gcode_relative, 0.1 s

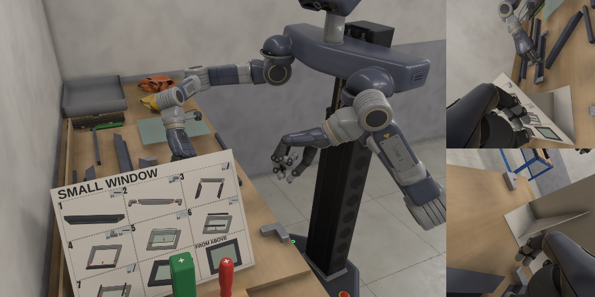R 549 -23 107, 34 9 -94, -22 98 1, 47, tips 15 16 124, 23 78 125, 6 78 125, -10 40 66, -21 39 60. L 399 298 259, 42 7 -90, -46 87 -15, 5, tips 15 -37 125, 24 -57 125, 6 -57 125, -10 -41 66, -21 -39 59. Base. Camera 844 847 749, -39 -76 -51, -89 46 -1

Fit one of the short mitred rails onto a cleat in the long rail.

T1 G91 G1 X-18.7 Y-16.7 Z-5.6 A0.8 B-1.7 C5.8 S47.3
T2 G91 G1 X0.0 Y0.0 Z0.0 A0.0 B0.0 C0.0 S5.2
